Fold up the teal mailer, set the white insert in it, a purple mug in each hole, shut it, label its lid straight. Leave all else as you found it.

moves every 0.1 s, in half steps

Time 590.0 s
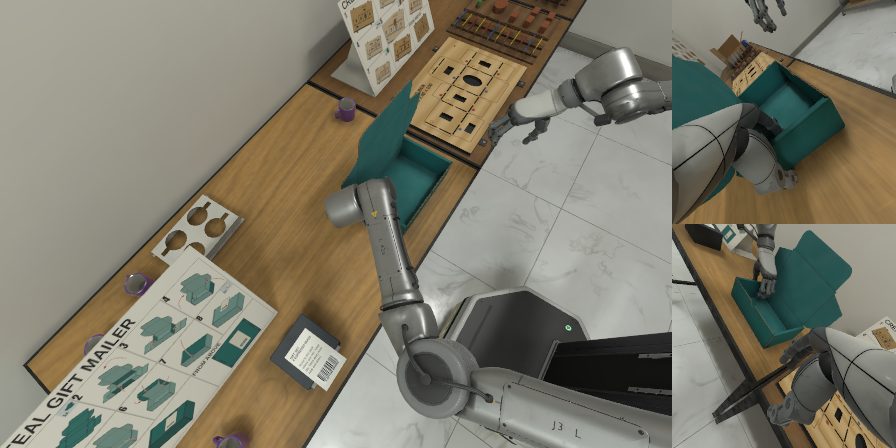C566 R610672385500600500401500510066t512510634i525592636m506592636r489543571e723635386 L518696344495600505436500423039t514477634i525421635m507422635r489421631e535631245

L502464496
L502446496
L504434495
L506426487499498498500
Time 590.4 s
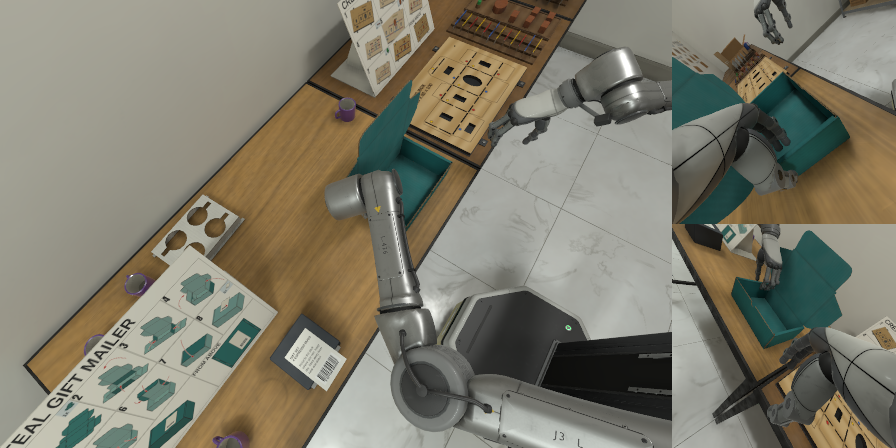C566 R610672385500600500401500510066t512510634i525592636m506592636r489543571e723635386 L519684343494600505436500423039t514477634i525421635m507422635r489421631e532627242

L506426477499496498500
L510444449501492497500
L513466418501486497500
L513482399499484498500
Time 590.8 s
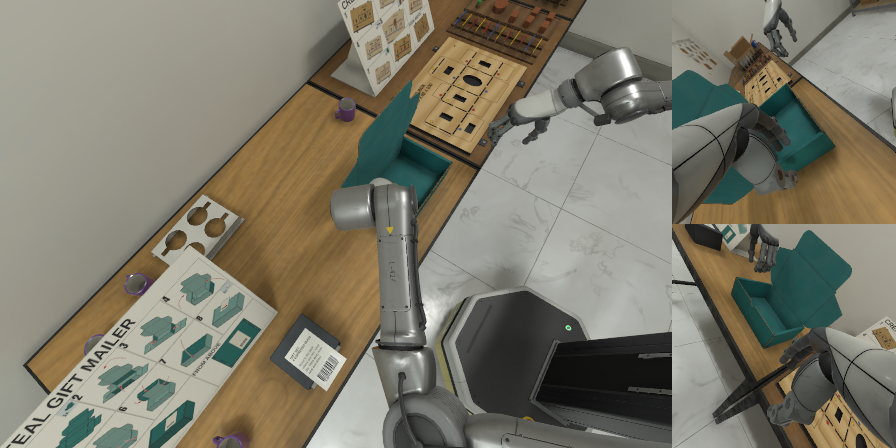C566 R610672385500600500401500510066t512510634i525592636m506592636r489543571e723635386 L521673330494600504443500418039t514477634i525421635m507422635r489421631e528625228

L513488394498482497500
L514490396500482496500e500496390
L514490396500482496500
L514490396498482497500
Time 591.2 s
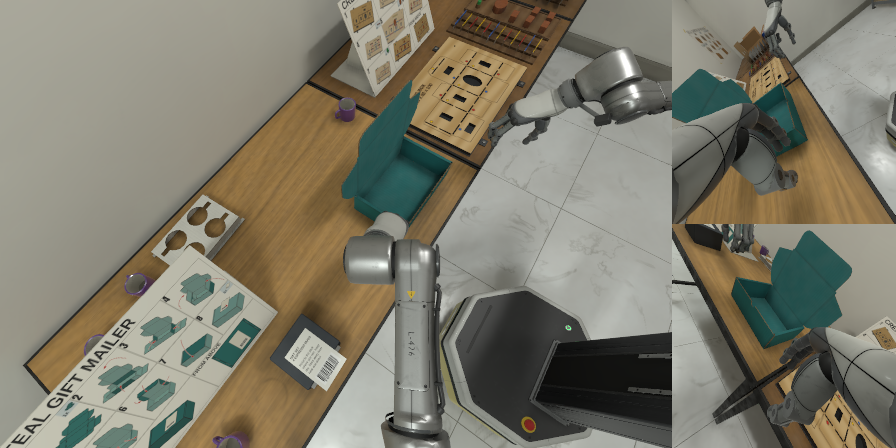C566 R610672385500600500401500510066t512510634i525592636m506592636r489543571e723635386 L524670308495600503455501411039t514477634i525421635m507422635r489421631e528624202

L514492396498482497500
L514492396498482497500
L514490396498482497500
L514490396497484495500
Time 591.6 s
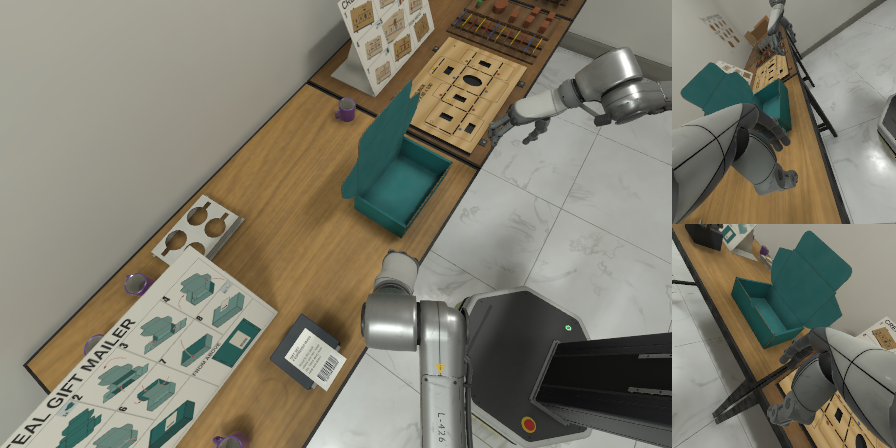C566 R610672385500600500401500510066t512510634i525592636m506592636r489543571e722635386 L527668286497600502467501405039t514477634i525421635m507422635r489421631e534620179

L514490396500484496500
L514490396500482496500
L515490398498482497500
L514490400498482497500
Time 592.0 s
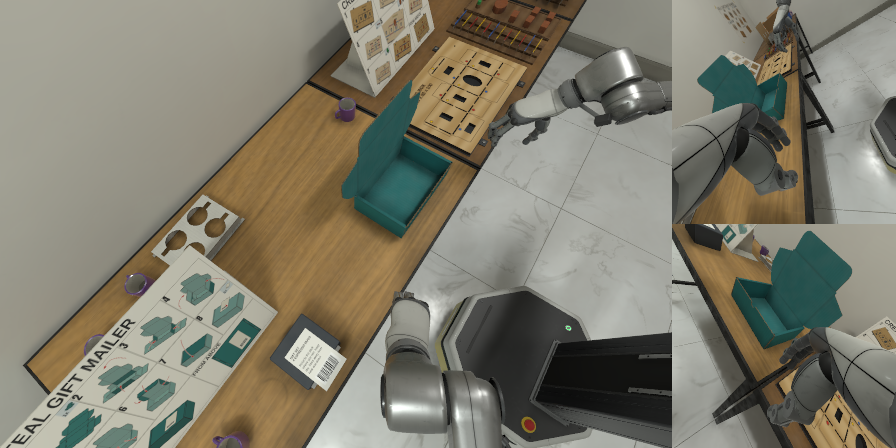C566 R610672385500600500401500510066t512510634i525592636m506592636r489543571e722635386 L531666263499600501480501402039t514477634i525421635m507422635r489421631e544608156

L513490406498484497500
L512492423499486498500
L508494442497490499500
L505496468
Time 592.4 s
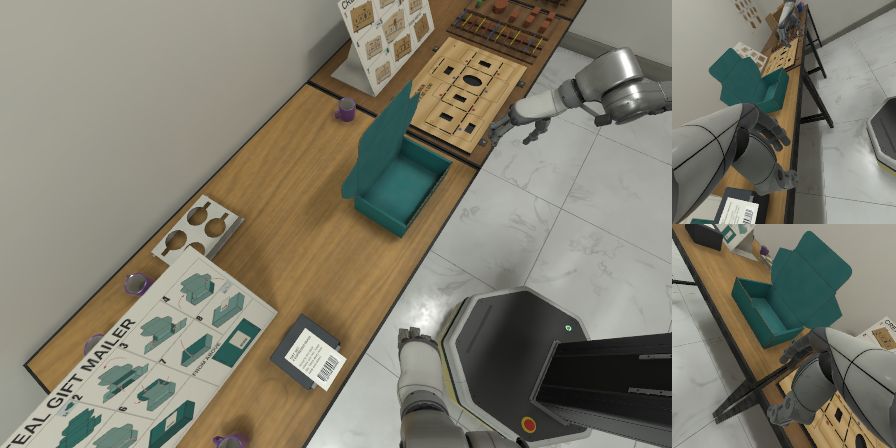C566 R610672385500600500401500510066t512510634i525592636m506592636r489543571e722635386 L533664248499600501489500401039t514477634i525421635m507422635r489421631e553591143

L502498489499498498500
L501500497
hold
hold
hold
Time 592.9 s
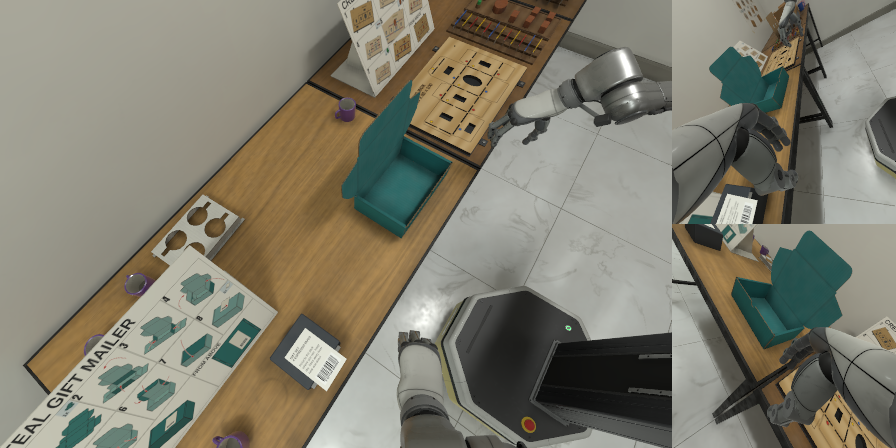C566 R610672385500600500401500510066t512510634i525592636m506592636r489543571e722635386 L533664247500600500490500400039t514477634i525421635m507422635r489421631e553589142

hold
L502498496
hold
R502498499
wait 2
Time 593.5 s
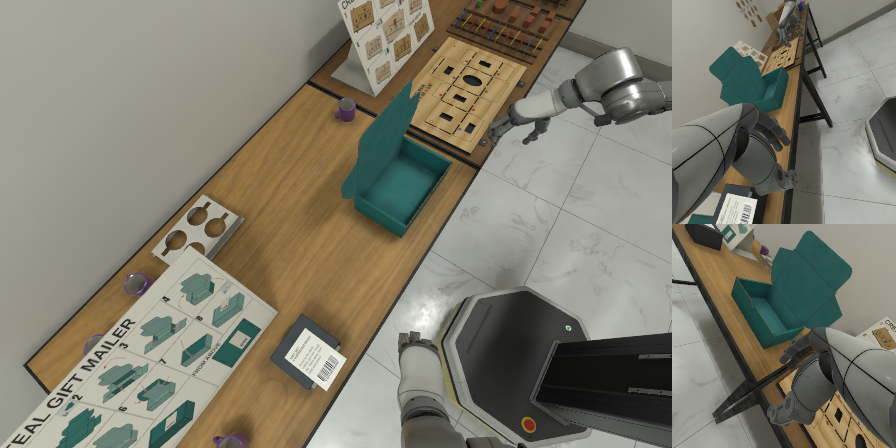C566 R610672385500600500401500510066t512510634i525592636m506592636r489543571e722635386 L533664247500600500490500400039t514477634i525421635m507422635r489421631e554588142

R502496499 L502496499
R502484499e497486502 L502486499e498490501
R502468499e497470502 L502468499e498474501
R503456501e497458502 L502454499e498460501
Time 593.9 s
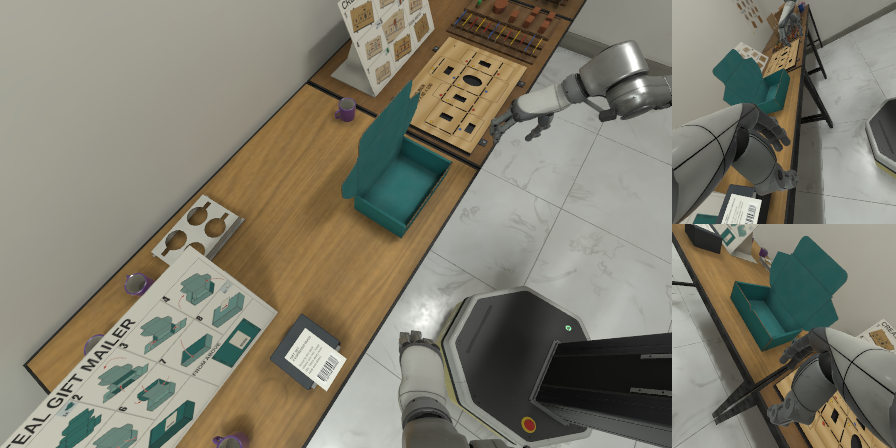C566 R610667385500600500401500510066t512510634i525592636m506592636r489543571e722632386 L533659247500600500490500400039t514477634i525421635m507422635r489421631e554585142

R503450501e498456504 L502450499e498456501
R502454499e497458502 L502454499e498460501
R502460499e496460500 L502458499e498464501
R502460499e497460499 L502460499e498464501
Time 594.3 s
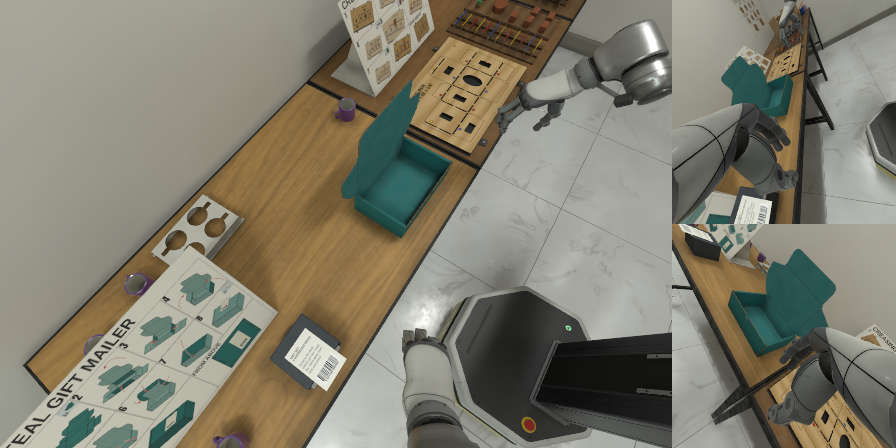C566 R610657385500600500401500510066t512510634i525592636m506592636r489543571e722622387 L533650247500600500490500400039t514477634i525421635m507422635r489421631e554575142

R502466499e498464497 L502466499e498470501
R503480501e498476497 L503480501e498484501
hold
hold
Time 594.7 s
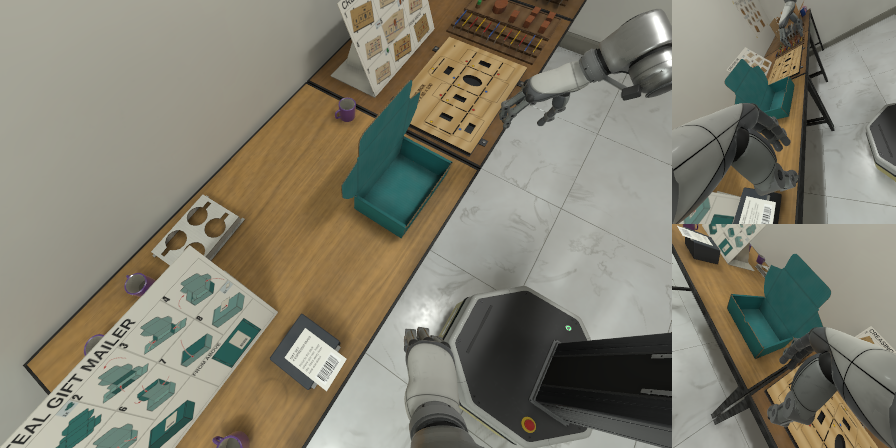C566 R610654385500600500401500510066t512510634i525592636m506592636r489543571e722617386 L533646247500600500490500400039t514477634i525421635m507422635r489421631e554571142

hold
R502498499500500500500
hold
L501498497
L497498499500502504500
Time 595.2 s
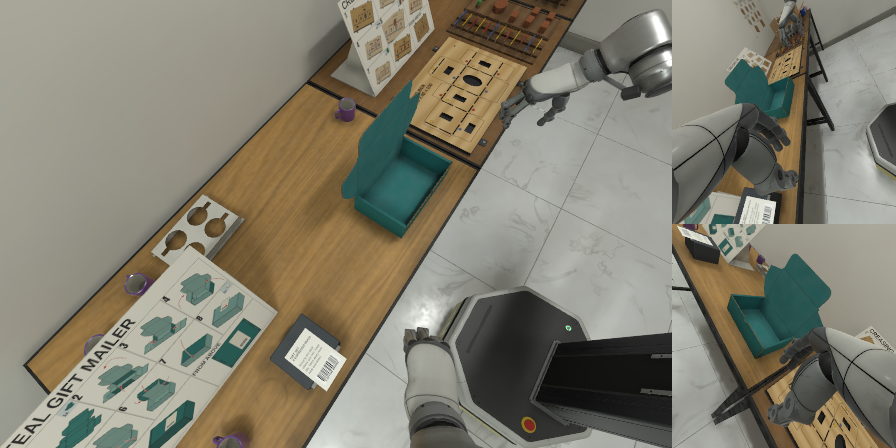C566 R610654385500600500401500510066t512510634i525592636m506592636r489543571e722617386 L532646247500600500490500401039t514477634i525421635m507422635r489421631e554570142

L489498502501504509500
L482496505503504515500e498502501
L474496505503506519500e497496502
R502498499 L471494507505510526500e497494502
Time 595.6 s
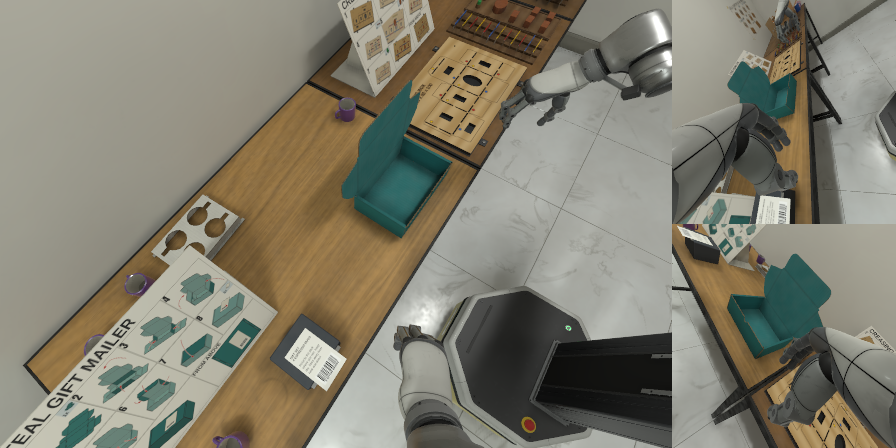C566 R610654385500600500401500510066t512510634i525592636m506592636r489543571e722617386 L527646248488599502485501401039t514477634i525421635m507422635r489421631e553570143

L465490508505514530500e497496502
Re499500503 L461486513506516534500e493494504
L460482516506520542500e494494506
L461476518506524546500e493494504
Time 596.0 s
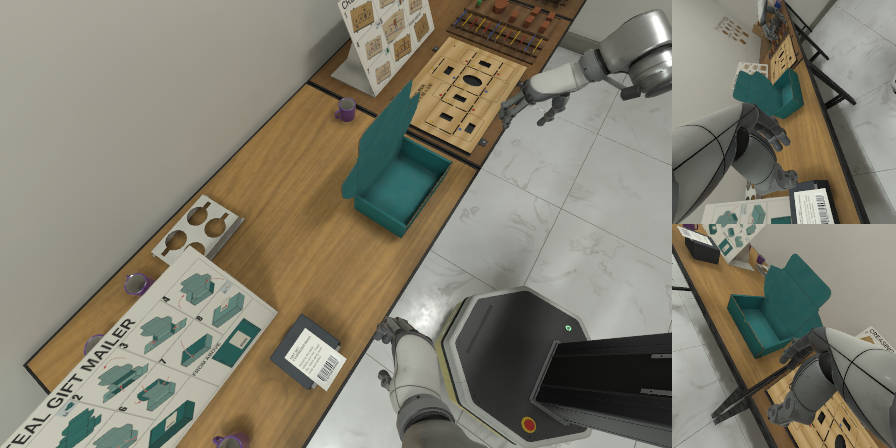C566 R610654385500600500401500510066t512510634i525592636m506592636r489543571e722617386 L517642252461592510472498404039t514477634i525421635m507422635r489421631e552569144

L465472520507528548500e493492504
L470468524507532551500e492488505
L477466527506536553500e493492504
L488464529504542554500e494494506
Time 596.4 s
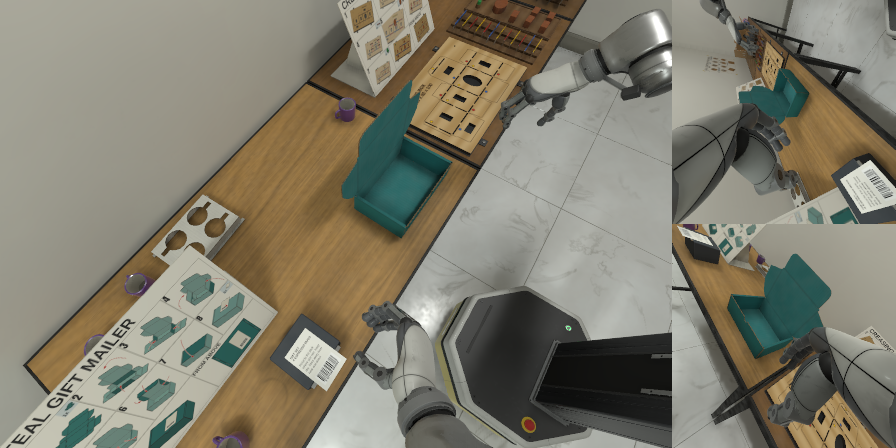C566 R610654385500600500401500510066t512510634i525592636m506592636r489543571e722617386 L509635258434570527451487414039t514477634i525421635m507422635r489421631e551566145

L502464529504546557500e495490508
L517466530502550558500e495486503
L535472532499556558500e493488507
L552474533499562558500e492488510
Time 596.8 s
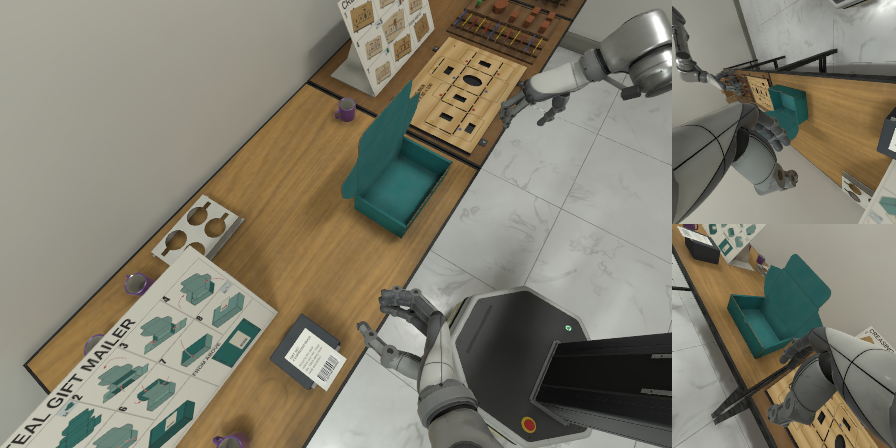C566 R610654385500600500401500510066t512510634i525592636m506592636r489543571e722616386 L514626267426539556432460438039t514477634i525421635m507422635r489421631e550563146

L572480534501568554500e493490507
L594486535499574550500
L616494532500582548500
L635500525501590545500e481504522
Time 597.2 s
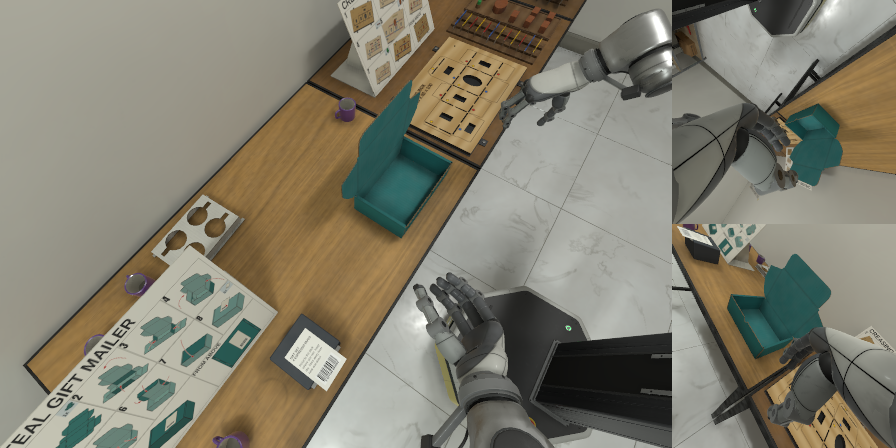C566 R610654385500600500401500510066t512510634i525592636m506592636r489543571e722617386 L537623276460515590429432480039t514477634i525421635m507422635r489421631e548561148

L647512510498594544500e477510527
L645530489492598543500e471512528
L632544469487600542500e467514538
L608556449482596545500e465508542
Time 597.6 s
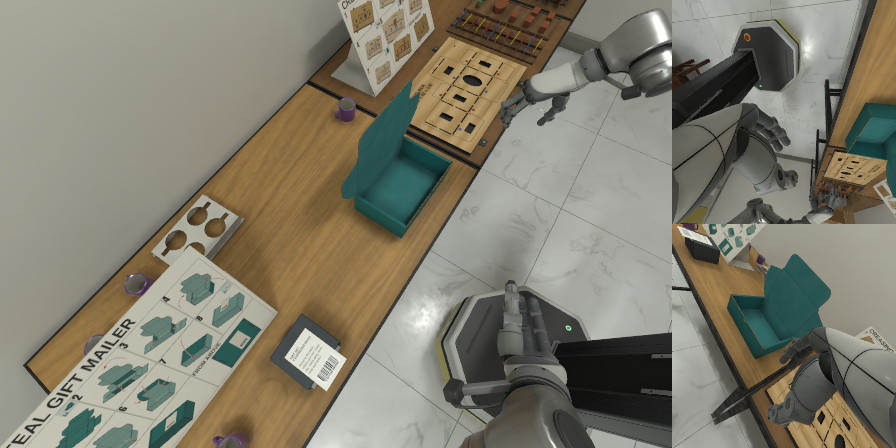C566 R610654385500600500401500510066t512510634i525592636m506592636r489543571e722616386 L570631272525519595460413528039t514477634i525421635m507422635r489421631e542563153

L576568434477592548500e463504546
L539574425472586552500e463502553
L502574422468578554500e463498553
L469566427468570557500e464494552
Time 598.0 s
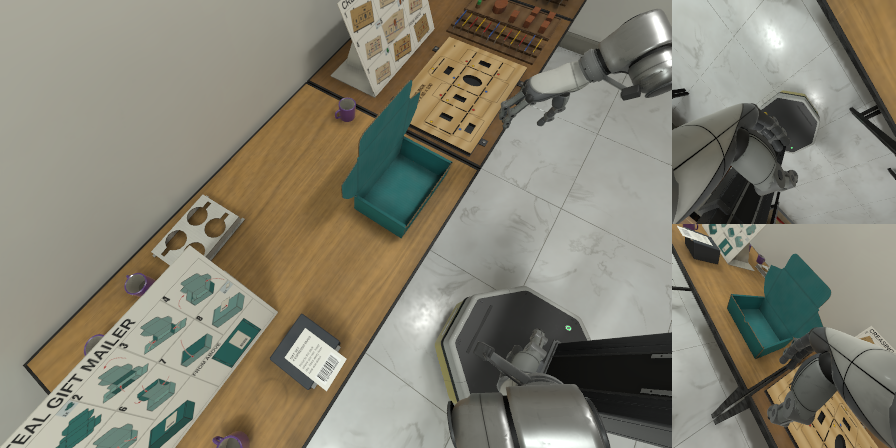C566 R610654385500600500401500510066t512510634i525592636m506592636r489543571e722617386 L577649254560553560521417552039t514477634i525421635m507422635r489421631e536563162

L440556434467560559500e468494547
L421544444469552558500e472496552
L410528456470544557500e472488549
L404512469475538557500e476486547
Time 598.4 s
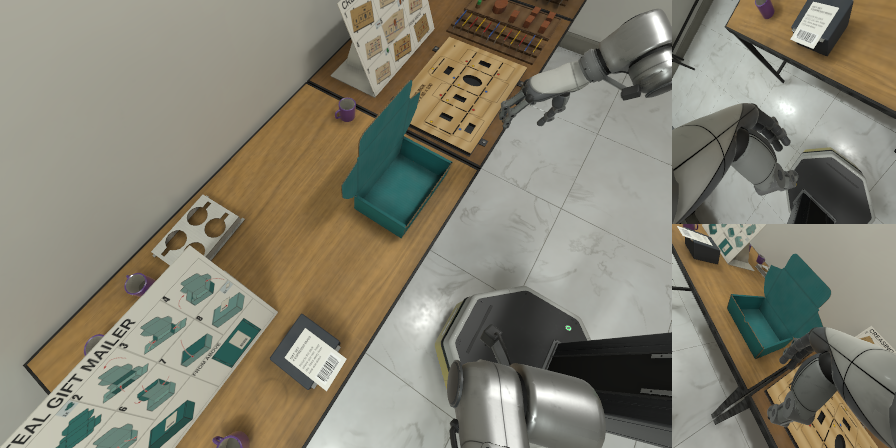C566 R610654385500600500401500510066t512510634i525592636m506592636r489543571e722617386 L558659241546586524570448550039t514477634i525421635m507422635r489421631e530560170

L405500478477532553500e480490539
L410492487479524549500e481490536
L420484494483520544500e483492537
L432480499487516539500e486492530
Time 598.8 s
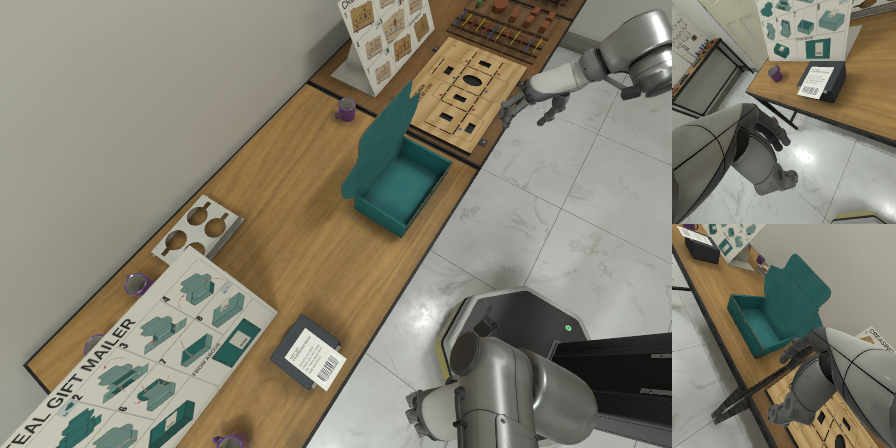C566 R610654385500600500401500510066t512510634i525592636m506592636r489543571e722617386 L538657237517598505590482539039t514477634i525421635m507422635r489421631e527557177

L446480501490512533500e488494529
L459482503492508524500
L473486503496504517500
L487492499499502510500
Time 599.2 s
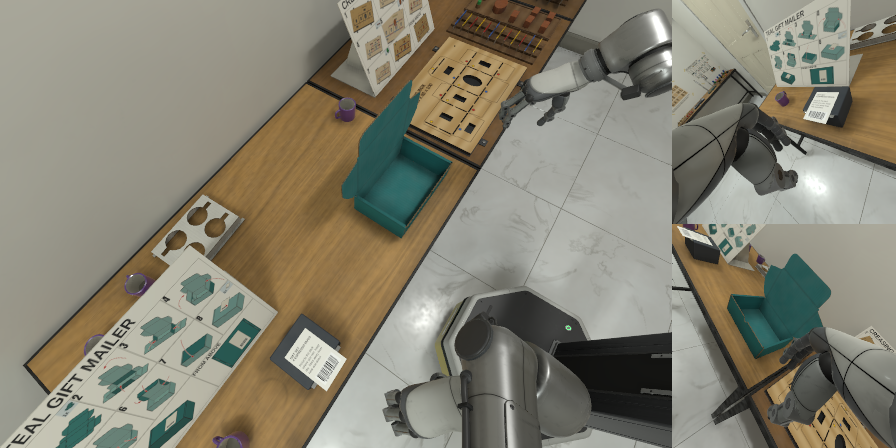C566 R610654385500600500401500510066t512510634i525592636m506592636r489543571e722616386 L529654237501600501594499535039t514477634i525421635m507422635r489421631e526555180

L497496499
L502498499498500501500
hold
hold
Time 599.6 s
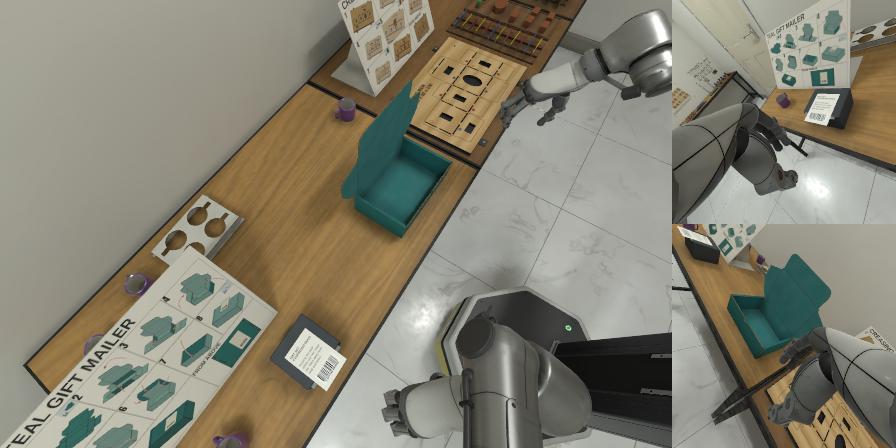C566 R610654385500600500401500510066t512510634i525592636m506592636r489543571e722616386 L528654237500600500594500534039t514477634i525421635m507422635r489421631e525556181

B500501499
B501506493
B503514484
B505523473
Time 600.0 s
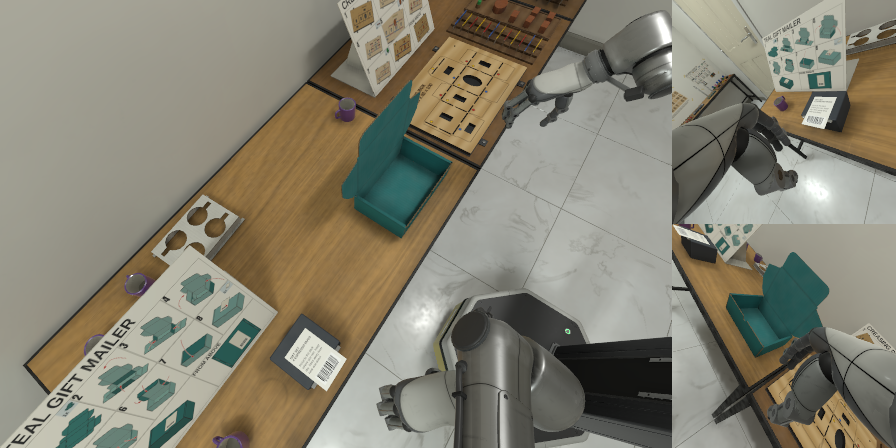C566 R612654384500600500401500513066t512510634i525592636m506592636r489543571e723616383 L526654240500600500595500531039t514477634i525421635m507422635r489421631e522556182

B506532462
B508541452
B510548443
B512554436
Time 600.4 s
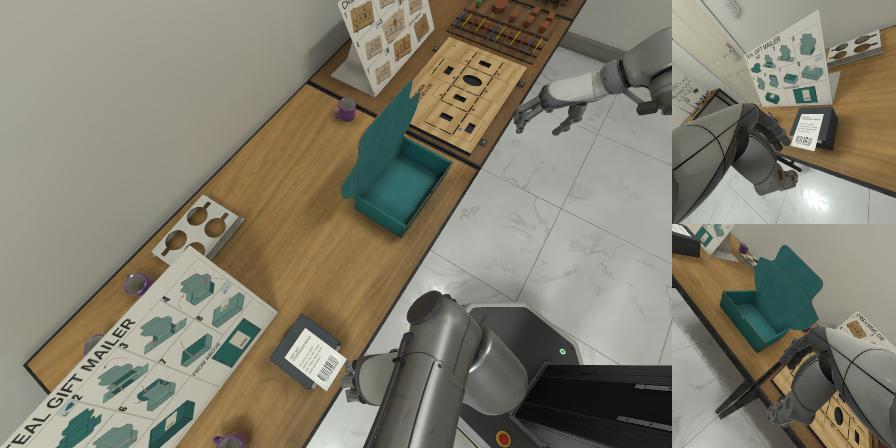C566 R618654378500600500404500529066t512510634i525592636m506592636r489543571e728617362 L510654249500600500599500516039t514477634i525421635m507422635r489421631e500556191

B514559430
B515562426
B516564423
B516565422
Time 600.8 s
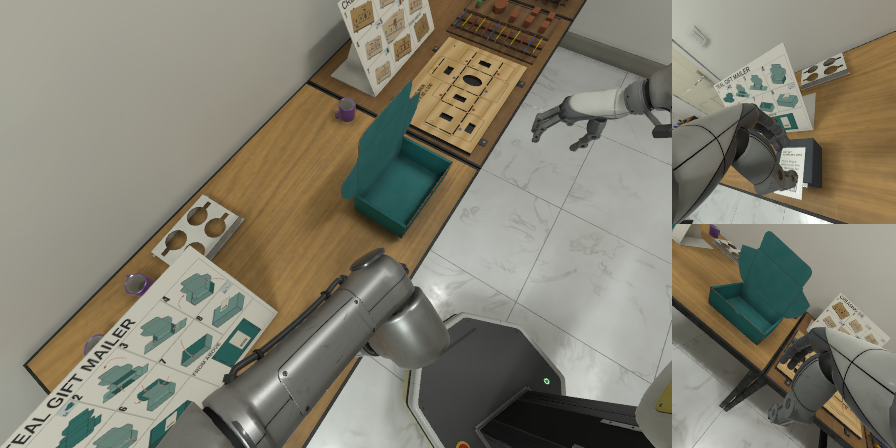C566 R625654368500600500413500550066t512510634i525592636m506592636r489543571e729617328 L491654267500600500600500493039t514477634i525421635m507422635r489421631e469556213

B515565422
B515563425
B514559429
B513554434
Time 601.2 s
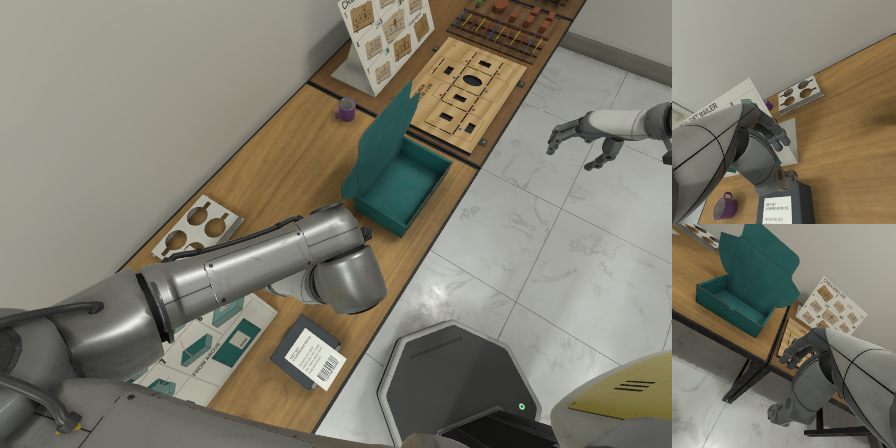C566 R630654357500600500427500568066t512510634i525592636m506592636r489543571e722617294 L476654288500600500596500471039t514477634i525421635m507422635r489421631e443556241

B511549442
B509542450
B507534459
B505526469
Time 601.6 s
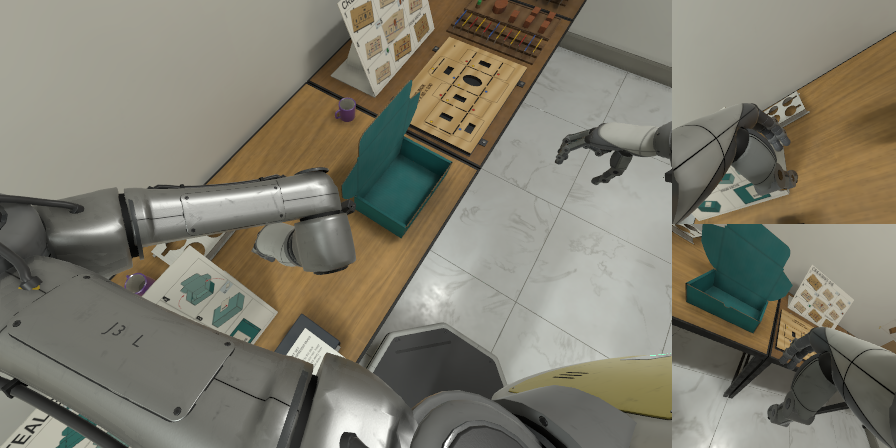C566 R632654349500600500437500578066t512510634i525592636m506592636r489543571e714616272 L470654303500600500591500458039t514477634i525421635m507422635r489421631e429556264

B503517481
B501507492
hold
hold
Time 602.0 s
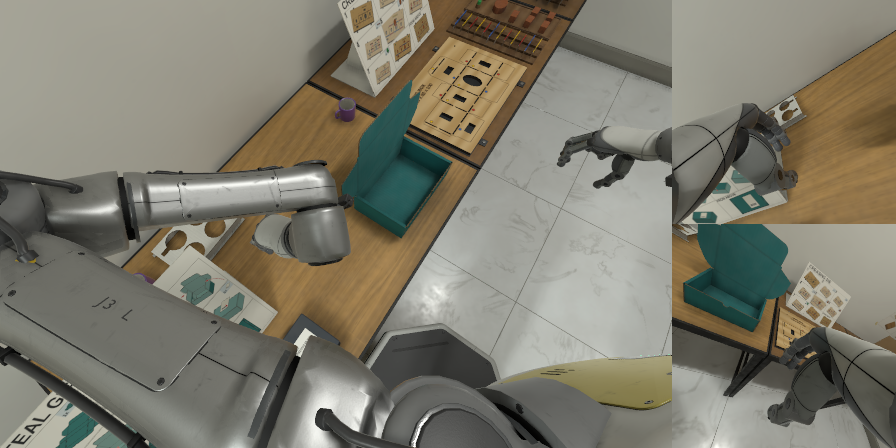C566 R633654348500600500439500579066t512510634i525592636m506592636r489543571e711616267 L470654306500600500590500455039t514477634i525421635m507422635r489421631e427556269

hold
hold
hold
Lt500501500i500499500
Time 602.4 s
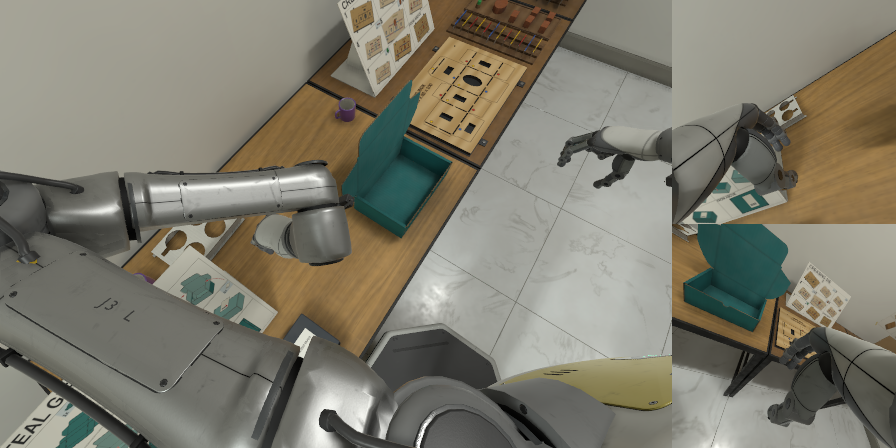C566 R633654348500600500439500579066t512510634i525592636m506592636r489543571e711616267 L470654306500600500590500455039t514477634i525421635m507422635r489421631e427556269

Lt499507502i501491502m500495501r500504499
Lt497519502i501479502m500484502r499522487
Lt496527500i501476501m500474501r500535464
Lt496523498i500480498m500473499r500527454
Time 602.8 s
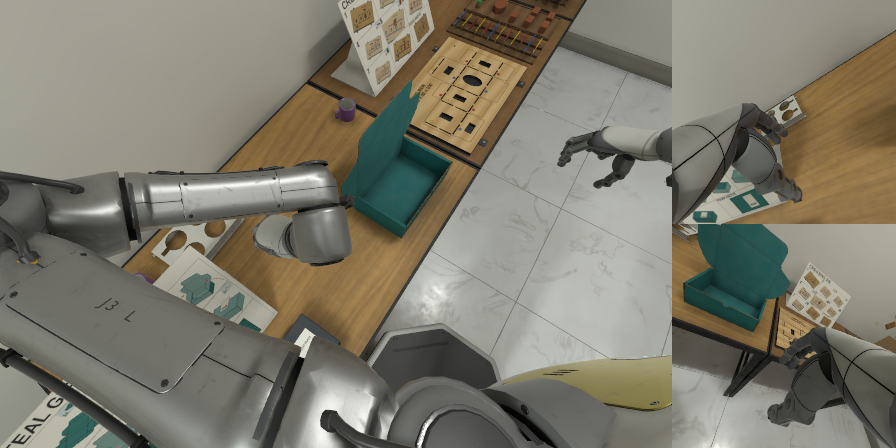C566 R633654348500600500439500579066t512510634i525592636m506592636r489543571e711616267 L470654306500600500590500456086t510501635i526396637m507400637r488453603e427556269

Lt498514497i500488497r501511459
Lr501500479
Lr501500491
Lr500500497
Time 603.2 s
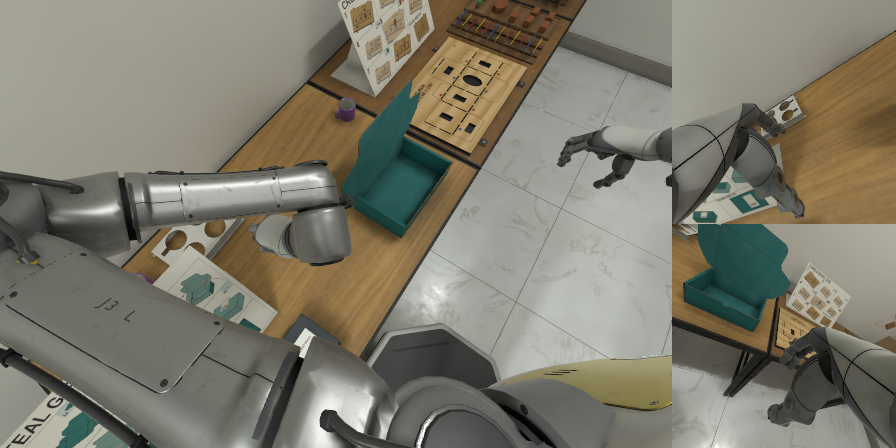C566 R633654348500600500439500579066t512510634i525592636m506592636r489543571e711616267 L470654306500600500590500455103t509510633i525393636m507388636r489457573e427556269

L495504505500498500500t501495501i500498499m500503500
L486514522500492500500t501491501i500501499m500506500
L470526539500484500500t502489501i500504499m500509500
L455538555500478500500t502489500i500504498m500510500
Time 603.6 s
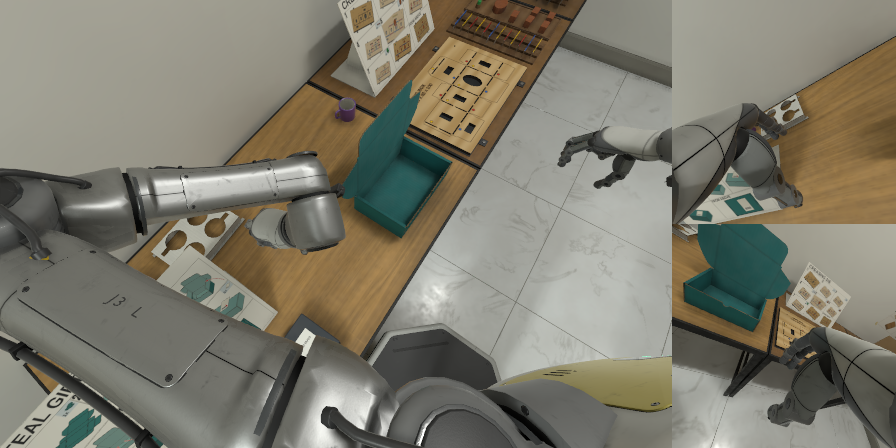C566 R633654348500600500439500579066t512510634i525592636m506592636r489543571e711616267 L465659312500600499593500463086t510499634i525398637m507396636r489457572e427557270

L440544560500474500500t502490500m500510500
L424542557502470500500t501497500i501504499m500510500
L412536547502470500500t501497500i501505500m500505500
L402528535502470500500t500497500i500506500m500504500
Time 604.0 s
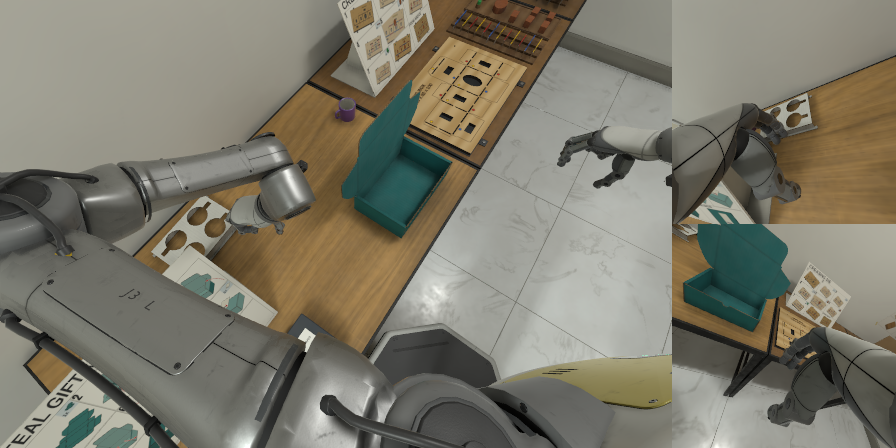C566 R633654348500600500439500579066t512510634i525592636m506592636r489543571e711616267 L448668324500600499599500485071t512492634i526404635m507406636r489457572e428562272

L396522523502470500500i500505500
L393518517502472500500t500496500m500504499r500500499
L390516512502472500500t500501500m500501500r501500500
L390514510502472502500t500501500i500501500e498510498
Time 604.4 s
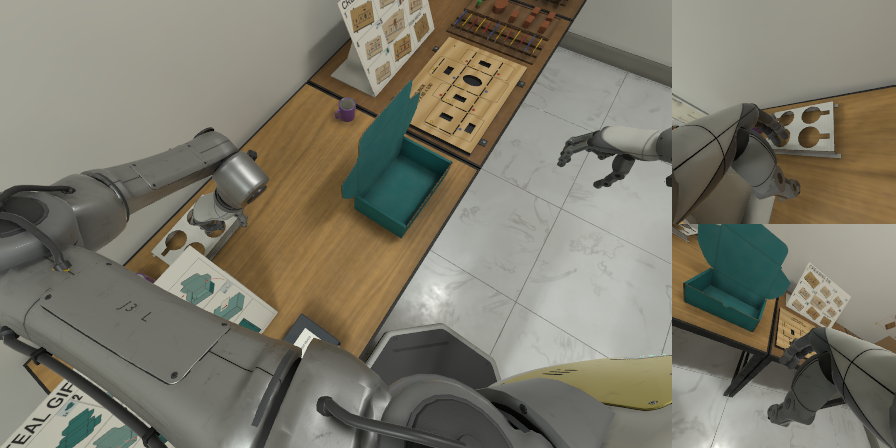C566 R633654348500600500439500579066t512510634i525592636m506592636r489543571e711616267 L424672328501600499600499507065t512490634i526408635m507409635r490457571e426565269

L393514508502472502500t500501500e503512507
L394514511502472502500r499500500e506522511
L400524510502474502500
L413544506502478500500
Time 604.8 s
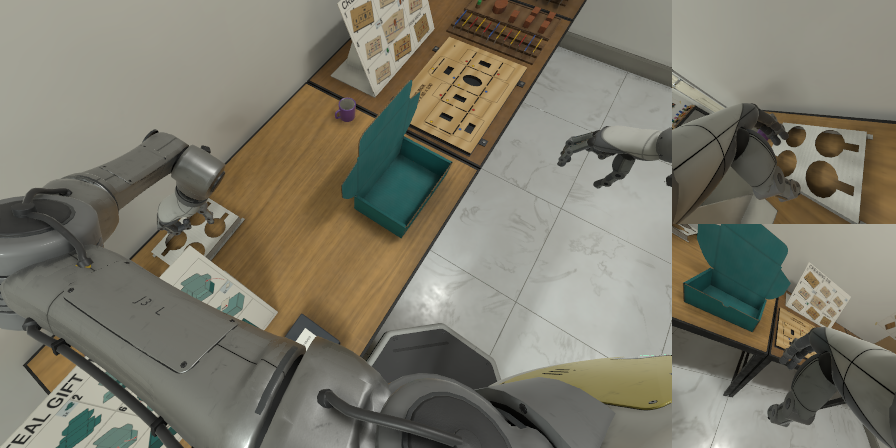C566 R633654348500600500439500579066t512510634i525592636m506592636r489543571e711616267 L401678330501600499596500527065t512490634i526408635m507409636r489457571e427569271

L438558505502484500500
L467556502502492502500
L490542498
L500520498502500502500
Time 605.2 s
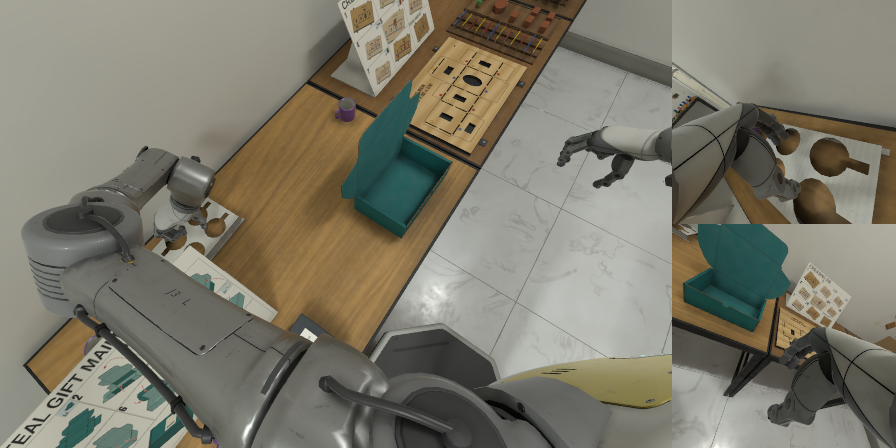C566 R632654348500600500439500579066t512510634i525592636m506592636r489543571e711616267 L394689331501600499595500533065t512490634i526408635m507409636r489457571e431580275

hold
hold
hold
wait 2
L504498501
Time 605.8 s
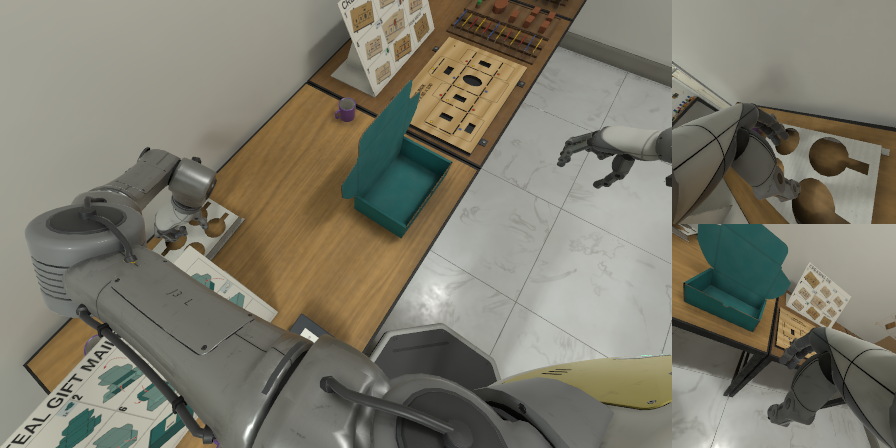C566 R632654348500600500439500579066t512510634i525592636m506592636r489543571e711616267 L394689331500600500595500533065t512490634i526408635m507409636r489457571e431581275

L504496501
hold
L502498498
L502498498
L502500498
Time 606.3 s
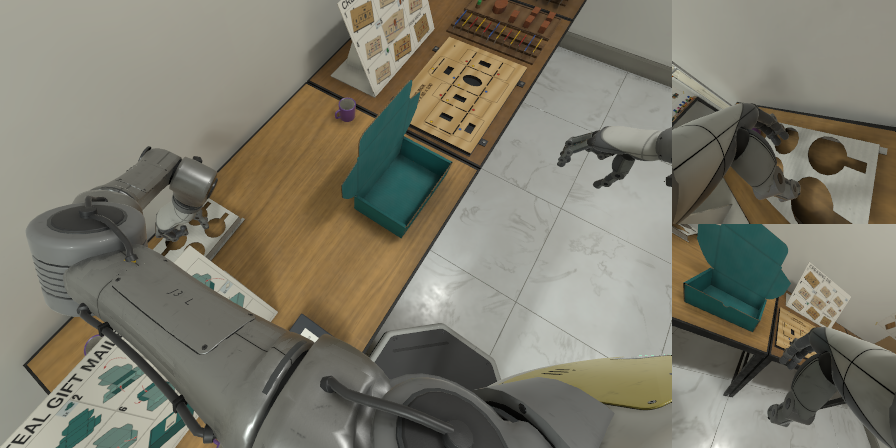C566 R632654348500600500439500579066t512510634i525592636m506592636r489543571e711616267 L395689331500600500595500533065t512490634i526408635m507409636r489457571e431581275

L500510498
L501522496
L501530496
L503532496
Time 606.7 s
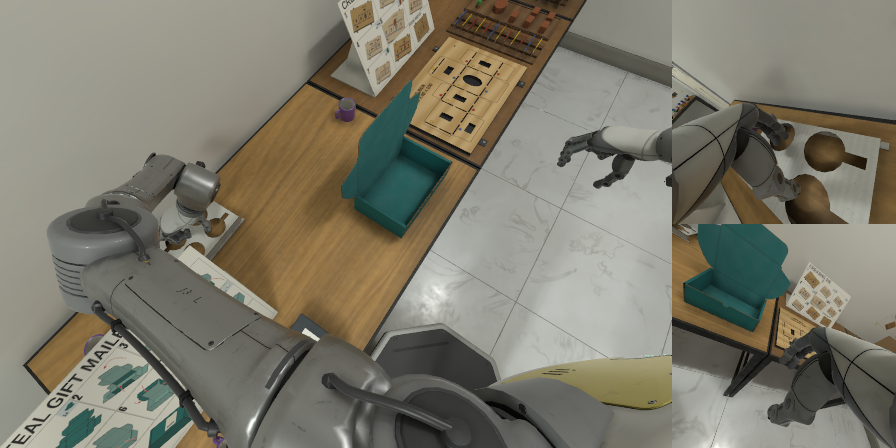C566 R633654348500600500439500579066t512510634i525592636m506592636r489543571e711616267 L394695331500600500595500533065t512490634i526408635m507409636r489457571e432584277

L502530498
L500524498
L503514496
L500504498
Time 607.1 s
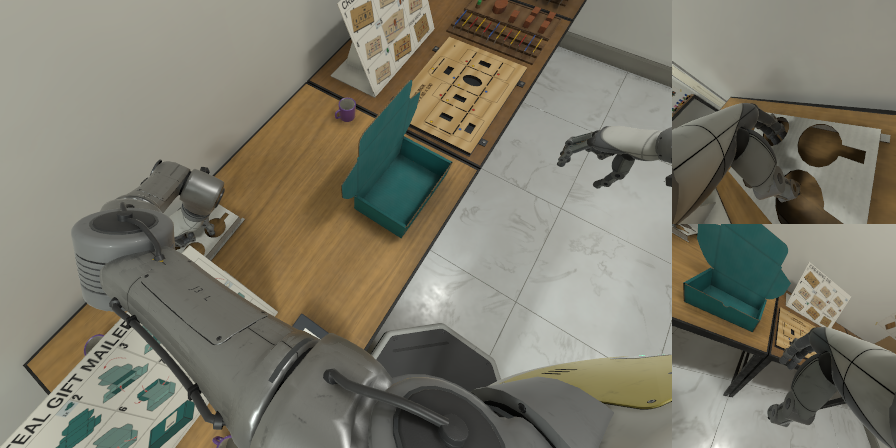C566 R632654348500600500439500579066t512510634i525592636m506592636r489543571e711616267 L395699331500600500595500533065t512490634i526408635m507409636r489457571e434589278

hold
hold
L502496498t500499500i500502500m500502500
Lt501496500i500505500m500505500
Lt501493500i500508500m500508500
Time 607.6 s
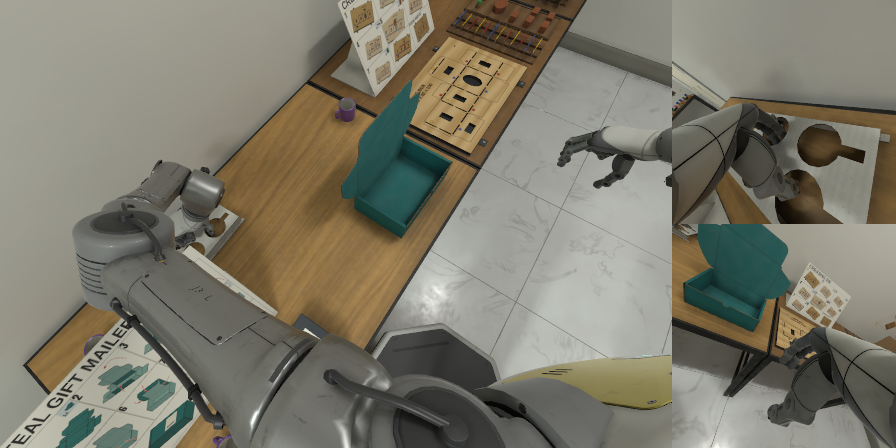C566 R633654348500600500439500579066t512510634i525592636m506592636r489543571e711616267 L395699331500600500595500533059t512488634i526412635m507412636r489457571e434589278

Lt502490500i500510500m500510500
Lt502489500i500511500m500510500
Lt502490500i500511500m500511500
Lt502490500i500510500m500511500
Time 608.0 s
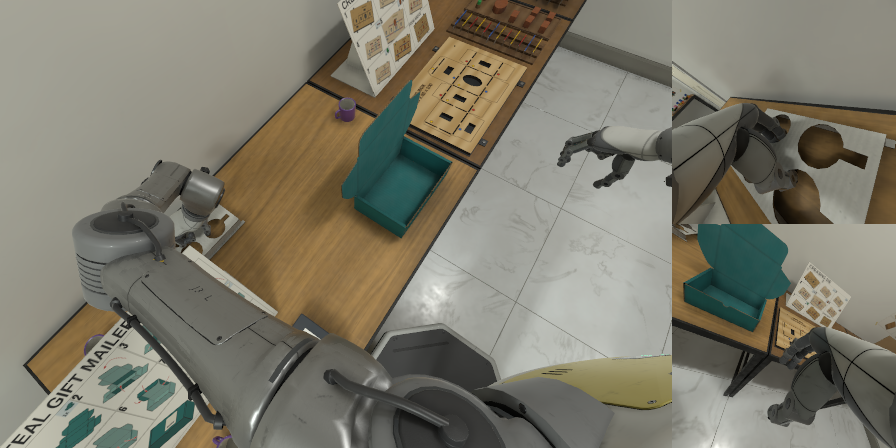C566 R633654348500600500439500579066t512510634i525592636m506592636r489543571e711616267 L395699331500600500595500533035t514476634i526424636m507425636r489457571e434589278

Lt500503500i500501500m500506500
Lt500496499i499502499m500501499
Lt501487497i499505499m499502498r500499497
Lt501485497i499505499r501500497
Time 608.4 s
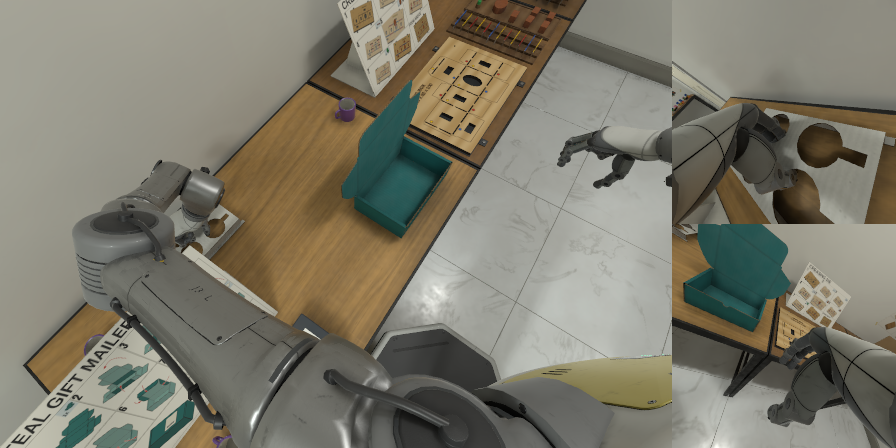C566 R633654348500600500439500579066t512510634i525592636m506592636r489543571e711616267 L395699331500600500595500533031t515474634i525426635m507428635r489456569e434589278

Lt501489498m500503499r501500497
Lt500490498i499508498m500505498r500500497
Lt500490498r500500497
Lt500490498m500505499r500500497
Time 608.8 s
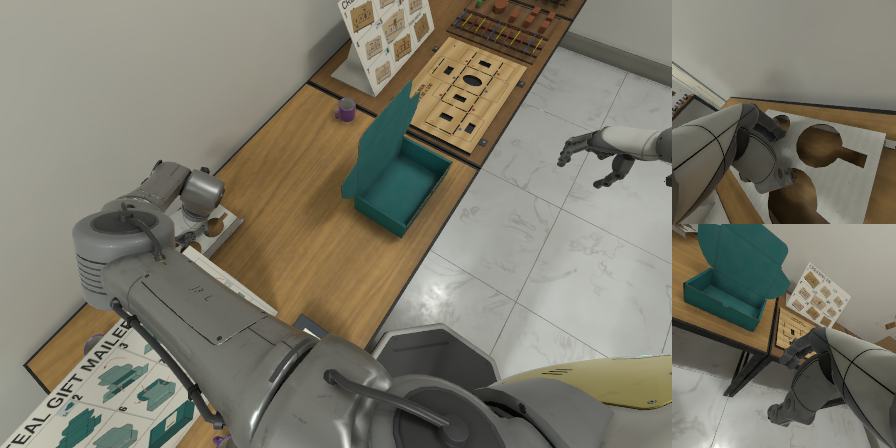C566 R633654348500600500439500579066t512510634i525592636m506592636r489543571e711616267 L395699331500600500595500533027t515472633i525428635m507430634r489457566e434589278

Lt500490498i500506499r500499497
Lt500490498r500499497
Lt499489498r500499497
L500496498t499489498
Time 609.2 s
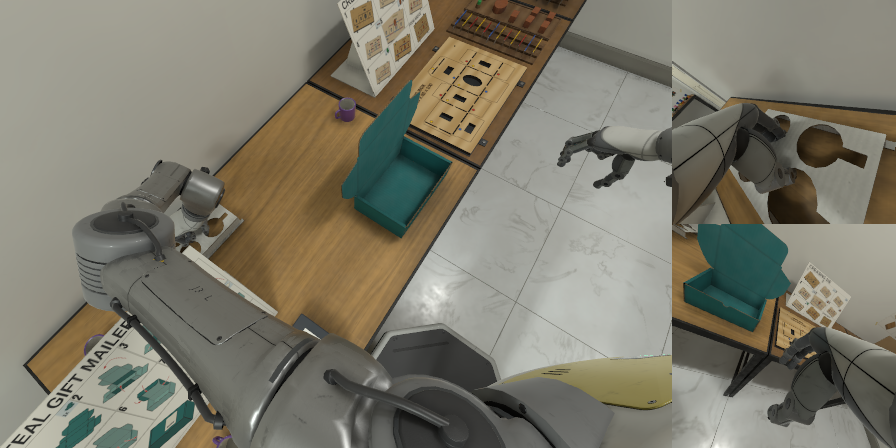C566 R633654348500600500439500579066t512510634i525592636m506592636r489543571e711616267 L395699331500600500595500533026t515472633i525428635m507430634r489455562e434589278

L500478498t499489498i499507499r500499498
L502454498t499489498
L502426500t499489498i499508499m499505499r499498499
L506408503t499487497i499509498m499506499
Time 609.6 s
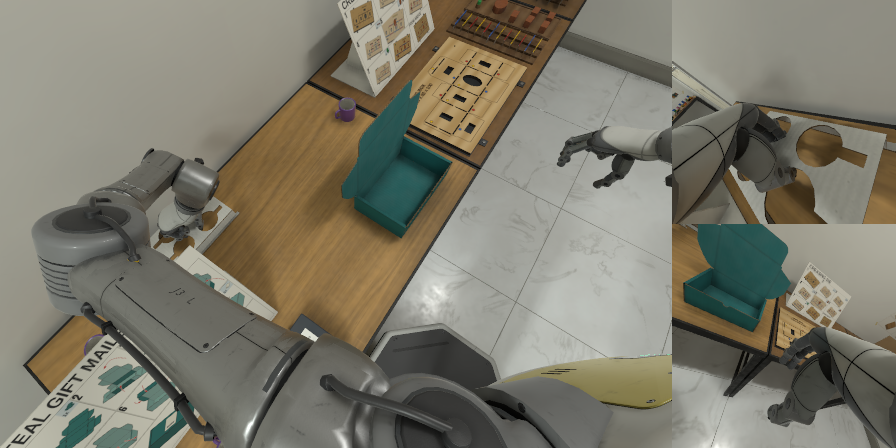C566 R632654348500600500439500579066t512510634i525592636m506592636r489543571e711616267 L395688331500600500595500533024t515470633i525428635m507431634r489454560e431582276

L519404518t499487497r500499500
L534412537t499487497
L553440557496500497500t498487497i500509498
L571472568t498487497
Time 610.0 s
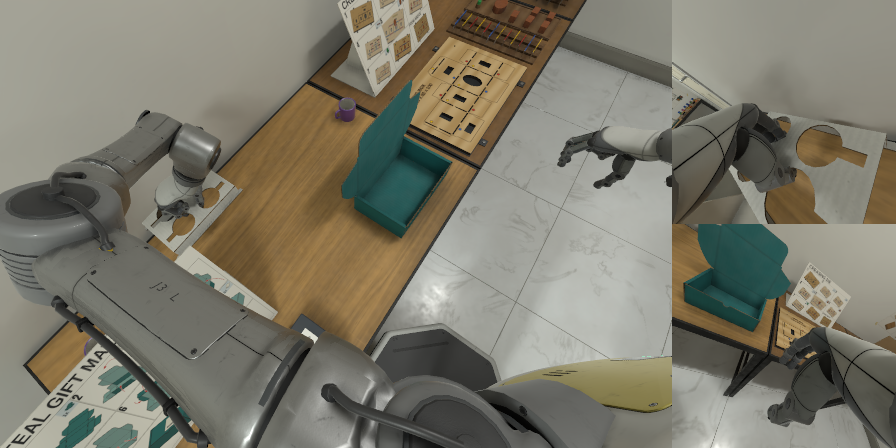C566 R633654348500600500439500579066t512510634i525592636m506592636r489543571e711616267 L404672341501600499595499532024t515470633i525429635m507432635r489453560e430571277

L587490557496500499500t498487497
L598496532t498487497
L600496496498502500500t498487497
L599492470496502497500t498487497
